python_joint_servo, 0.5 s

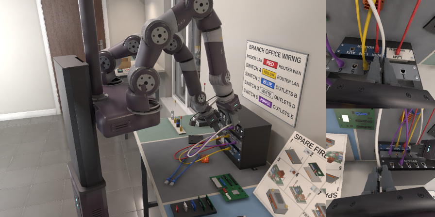R joints 18 19 26 122 -37 -12 21, 426 -276 264, 41 0 -91, 0 100 0, 12. L joints -40 63 12 88 37 -15 -21, 490 -123 128, 48 -19 -86, 38 93 0, 12. Torso joints 912. Base. Camera -321 -1008 735, 45 81 -38, 87 -50 -2
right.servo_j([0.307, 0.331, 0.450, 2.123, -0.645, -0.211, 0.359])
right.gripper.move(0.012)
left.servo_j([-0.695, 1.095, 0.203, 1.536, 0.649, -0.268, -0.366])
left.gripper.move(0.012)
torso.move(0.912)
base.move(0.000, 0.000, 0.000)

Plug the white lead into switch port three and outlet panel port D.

right.servo_j([0.303, 0.332, 0.450, 2.121, -0.644, -0.208, 0.360])
right.gripper.move(0.000)
left.servo_j([-0.689, 1.135, 0.124, 1.548, 0.814, -0.221, -0.511])
left.gripper.move(0.000)
